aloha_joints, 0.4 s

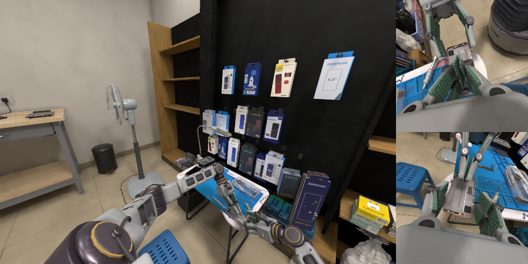R joints 42 -3 -54 58 81 -45 119, 605 258 34, 9 87 -49, 99 -11 0, 66. L joints 39 45 -36 66 100 -90 -94, 606 324 48, -9 -71 -70, -99 13 0, 3. Torso joints 45. Camera 89 71 691, 64 69 -34, 73 -68 0
[0.681, 0.790, -0.620, 1.147, 1.753, -1.563, -1.642, 0.03, 0.732, -0.044, -0.942, 1.019, 1.416, -0.793, 2.077, 0.59, 0.045]

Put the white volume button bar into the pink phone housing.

[0.676, 0.783, -0.623, 1.142, 1.750, -1.562, -1.653, 0.00, 0.732, -0.045, -0.942, 1.018, 1.416, -0.793, 2.078, 0.51, 0.045]
